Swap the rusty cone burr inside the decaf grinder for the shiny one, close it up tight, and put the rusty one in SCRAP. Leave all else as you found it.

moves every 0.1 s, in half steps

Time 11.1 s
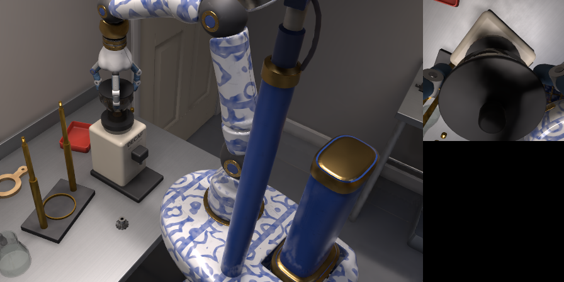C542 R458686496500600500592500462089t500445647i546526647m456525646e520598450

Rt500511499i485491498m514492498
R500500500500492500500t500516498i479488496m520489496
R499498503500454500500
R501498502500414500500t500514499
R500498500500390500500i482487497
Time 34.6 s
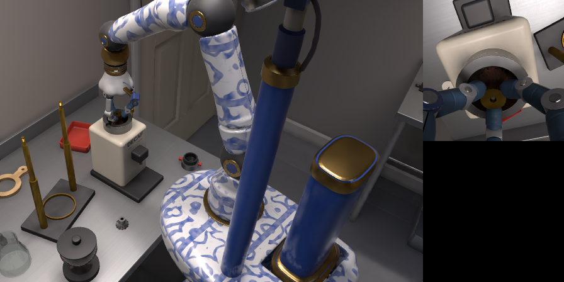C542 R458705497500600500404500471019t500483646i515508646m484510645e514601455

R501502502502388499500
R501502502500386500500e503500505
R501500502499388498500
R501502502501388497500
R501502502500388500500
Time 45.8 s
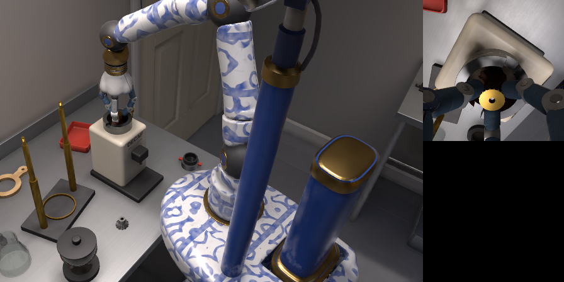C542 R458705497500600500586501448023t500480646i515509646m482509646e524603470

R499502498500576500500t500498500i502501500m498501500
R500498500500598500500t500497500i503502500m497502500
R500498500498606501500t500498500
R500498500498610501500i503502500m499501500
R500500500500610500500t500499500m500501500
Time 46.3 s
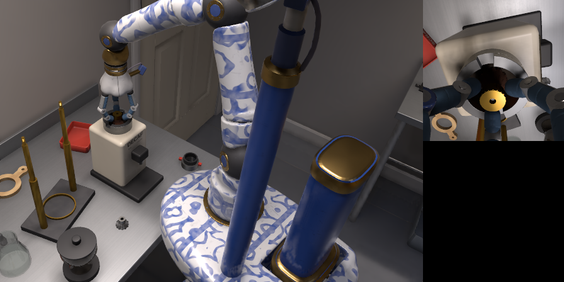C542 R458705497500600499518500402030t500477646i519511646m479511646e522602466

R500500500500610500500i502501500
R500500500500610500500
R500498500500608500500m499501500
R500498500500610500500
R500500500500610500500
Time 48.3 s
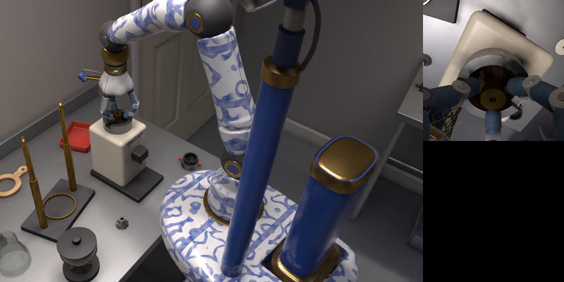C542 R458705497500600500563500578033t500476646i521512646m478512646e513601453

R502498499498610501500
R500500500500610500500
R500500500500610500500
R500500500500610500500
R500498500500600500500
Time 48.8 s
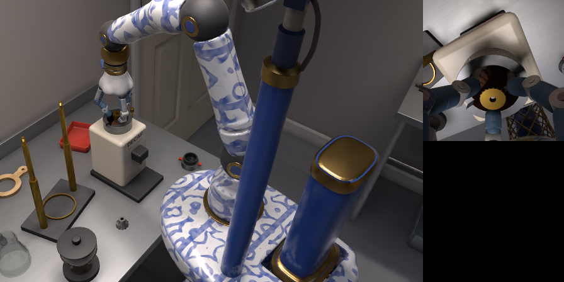C542 R458705497500600500600500500033t500476646i521512646m478512646e510601450

R500500500500578500500
R500500500501560502500
R500500500500552500500
R502500499500546500500e476506472
R500500500500532500500e470506465
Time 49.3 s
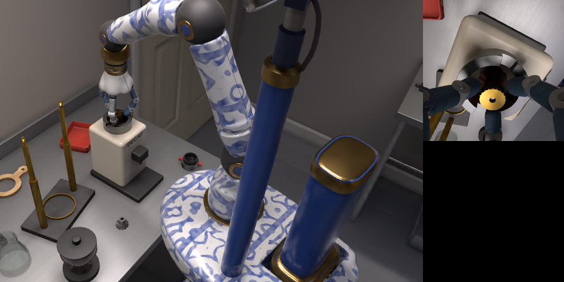C542 R458706497500600500578500437033t500476646i521512646m478512646e507602447

hold
R501498502
hold
Rt500501500i499499500m501500500
Rt500504500i496498500m504498500
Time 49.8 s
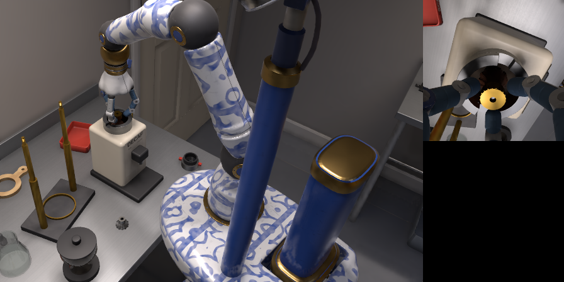C542 R458705497500600500574500433032t500476646i521512646m478512646e505602444

hold
Rt500504500i496498500
Rt500504500i496497500m504498500
Rt500505500
Rt500499500i499499500m499500500
Rt500504498i495497497m505497497
Rt500510495i488493493m512493493
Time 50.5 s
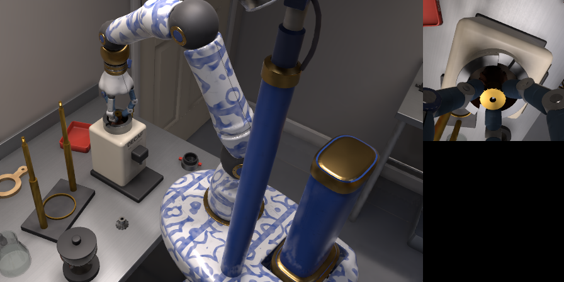C542 R458705497500600500574500433023t500480647i516510647m482510646e505602444

Rt500512495i487492493m514492493
R500500500500498500500t500510496i489493495m511494495
R500498500500464500500i489493494m511494495
R500498500500420500500m512493495
R500500500500394500500t500510495i488492493m513493494
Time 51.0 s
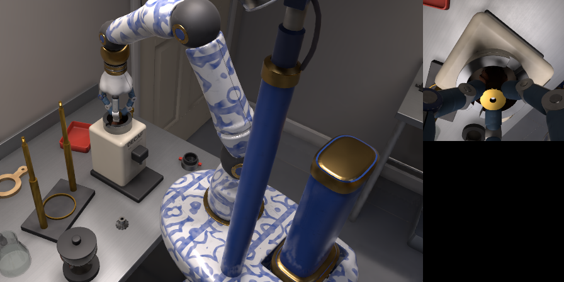C542 R458705497500600500594500465020t500482646i515509646m484509646e506602445

R502500499502390499500t500512494i486491492m515492492
R502500499502388499500t500513493i485490491m516491491
R500500500499386498500
R501500502499386498500i484491491m515491492
R501500502500388500500
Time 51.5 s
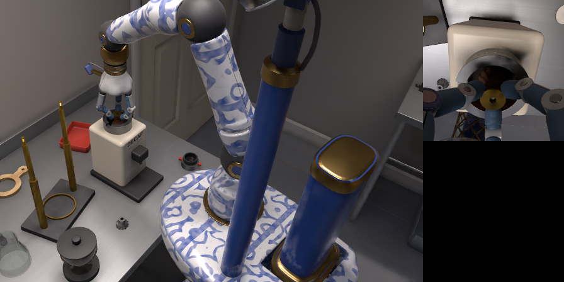C542 R458705497500600500579500561019t500482646i515509646m484509645e509601449

R503498501500390500500
R501500502500388500500
R501500502502388499500
R501498502502388499500
R501500502499386498500
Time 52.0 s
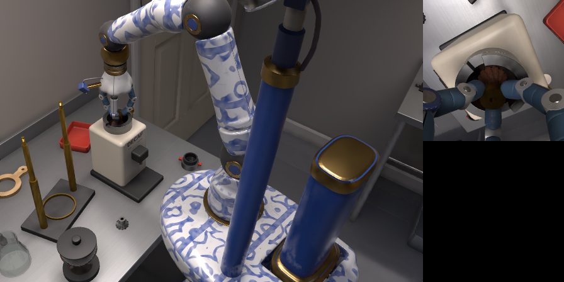C542 R458705497500600500500500600019t500482646i515508646m484509645e512601452

R501500502499388498500
R501500502500388500500
R501500502502388499500
R501500502502390499500
R501500502499388498500
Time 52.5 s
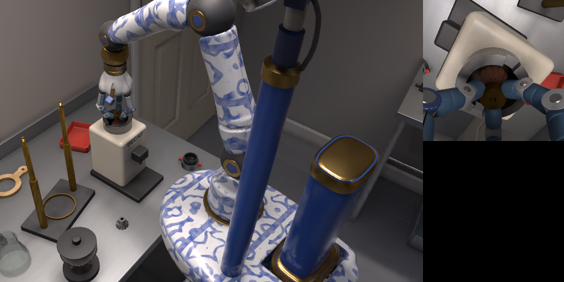C542 R458705497500600500410500544019t500482646i515508646m484509645e514601455

R501500502499388498500
R501500502500386500500
R501500502502386499500
R501500502502390499500
R501500502500390500500
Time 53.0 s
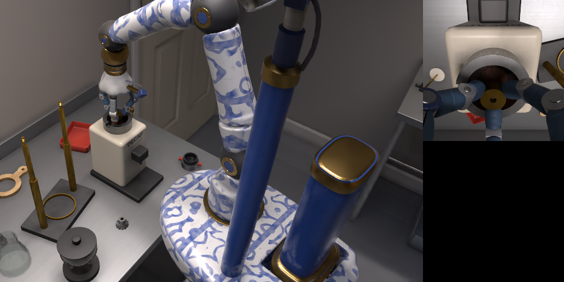C542 R458705497500600500415500447019t500482645i515509646m484509645e516601458

R501500502500388500500
R500500500501386497500
R500500500501388497500
R500500500500386500500
R500498500500388500500
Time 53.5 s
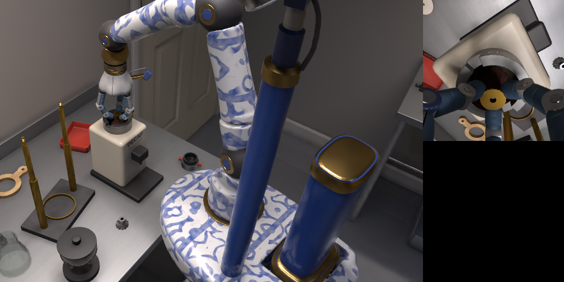C542 R458705497500600500502500400019t500482645i515509646m484509646e518601461

R500498500500388500500
R500498500500390500500
R502498499500406500500
R502498499500432500500
R500500500500444500500
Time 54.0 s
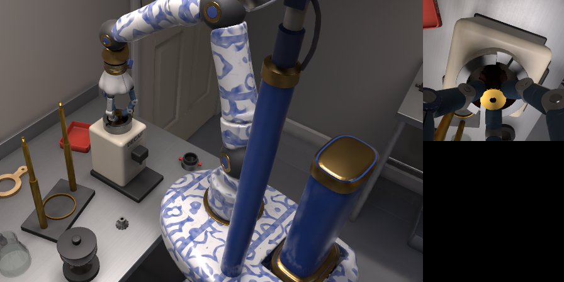C542 R458705497500600500574500433019t500482645i515508646m484509646e520601463

R502502499499446498500e514506524
R502500499500462500500t500513495m514490492e523510535
R501498502500482500500
hold
hold
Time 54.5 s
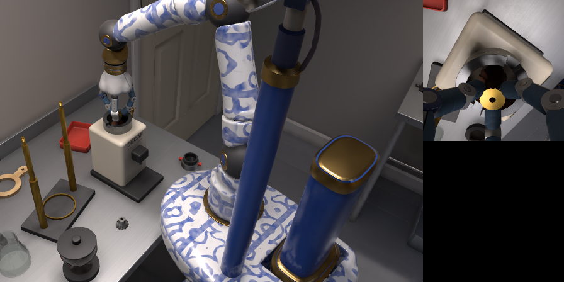C542 R458705497500600500588500452019t500482646i515508646m484508646e523603469

R500498500
R502490499
R502480499501502502500
R503472501502510504500
R507466506505520506500
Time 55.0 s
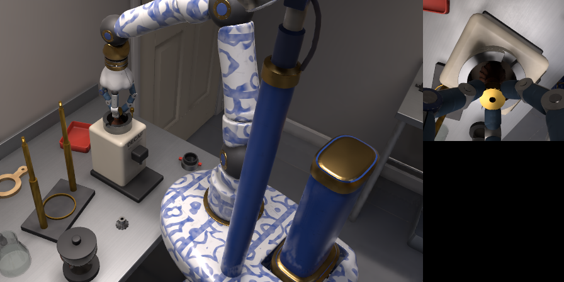C542 R458701497499600501586501449019t500482646i515508646m484508646e525602466

R517466517507530510500
R526470527509532514500
R538480539512530516500
R549490552515530517500
R553506557515530517500
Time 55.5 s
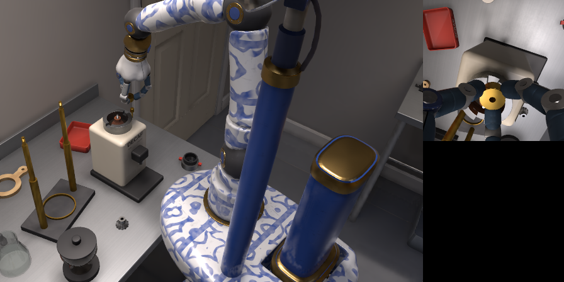C542 R467695507487598513566519427019t500482646i515508646m484508646e532597455

R551518558515530517500
R548528550511532515500
R543536544508534512500
R538542539505534511500
R534544535502534510500
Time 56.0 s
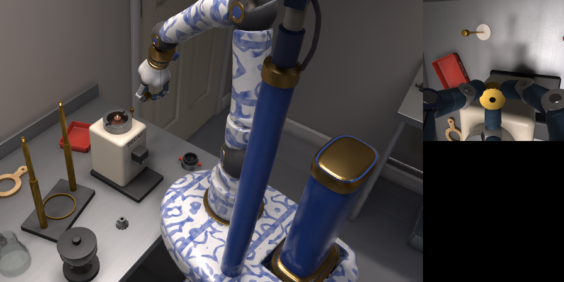C542 R478704520481595525539531413019t500482646i515508646m484509646e534596455

R531546529499536507500
R528550527496536506500
R527552525496536506500
R525556521494536507500
R522558518494536507500
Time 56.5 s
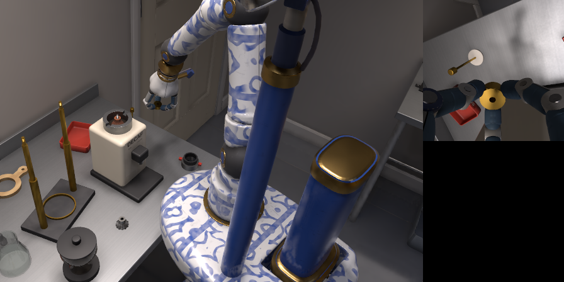C542 R485718527483595527506529404019t500482646i515508646m484509646e532600464

R519560517491534504500
R518568516485532501500
R517574517480530496500
R514578516479530492500
R512580512479530492500t500514493
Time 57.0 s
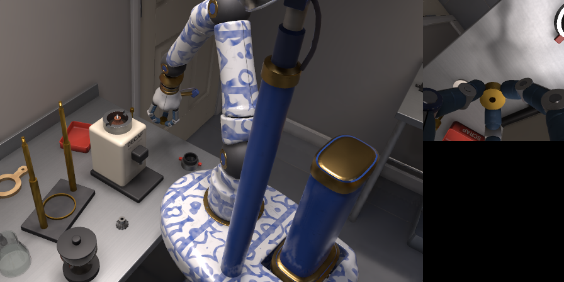C542 R490737530492598515478513403019t500482646i515508646m484509646e525609480

R511578508481530493500
R509574509484532494500
R505564506487534495500
R504558503489536496500
R501548502493536499500
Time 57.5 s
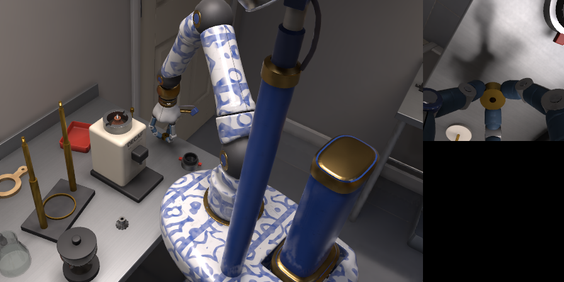C542 R491754532499600504453503412019t500482646i515508646m484509646e518623494

R501542502496536500500
R501536502496534500500
R500532500497530499500
R500526500499518498500
R502522499
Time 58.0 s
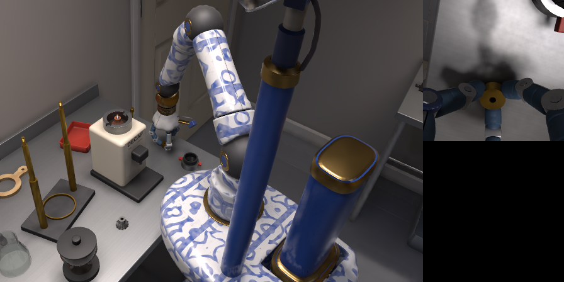C542 R492764532500600500430500428019t500482646i515508646m484509646e513630498

R500512500500502500500
R500504500
hold
hold
Rt500507497i492496496m507495496
R499498498t500501500i499500500m501500500
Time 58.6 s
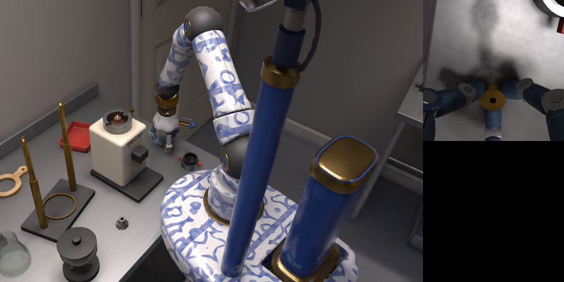C542 R492765532500600500430500429020t500482646i515509646m484509646e513631499

R499488498t500499500i501500500m499500500
R500474500t500498500i501500500m499500500
R500458500501496502500t500498499i501501499m499501499
R499442498504490503500t500498499i502501499m498501499
R496426497509486505500
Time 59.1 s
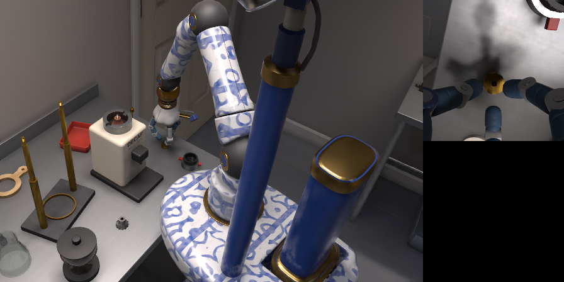C542 R491755532499600502433501425026t500479646i517510645m481510645e516625495

R492412493514482507500i503501501m499501501
R486404489520482510500t500499501i502501501m499501501
R482398484526484512500t500499501i502501501
R475396479527486514500t500499501
R468400475524486513500t500499500
